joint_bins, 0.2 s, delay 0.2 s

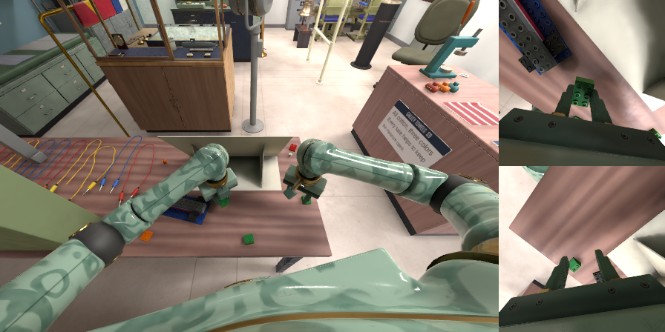R joints 40 53 -57 124 96 -116 -37, 348 -235 102, 0 0 -100, 70 72 1, 49. L joints 48 10 -64 92 90 -129 -49, 408 14 81, -1 0 -100, 32 -95 0, 30. Torso joints 383. Base. Camera 124 -17 613, 60 -14 -79, -23 -97 0

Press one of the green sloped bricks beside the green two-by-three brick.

131 105 112 129 125 114 131 114 129 146 135 133 135 131 144 47 128 128 128 128
